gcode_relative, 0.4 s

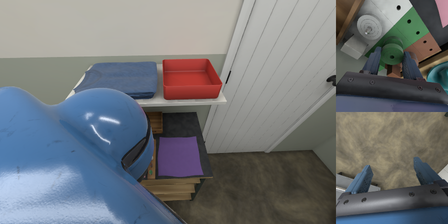R 516 -396 -7, 0 0 -100, 0 100 0, 94. L 214 748 72, 0 18 -98, -100 3 0, 49. Head 52 46. Camera 80 63 776, 43 55 -72, 78 -62 0

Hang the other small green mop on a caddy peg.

T2 G91 G1 X0.2 Y0.2 Z-7.5 A0.0 B0.0 C0.0 S43.7
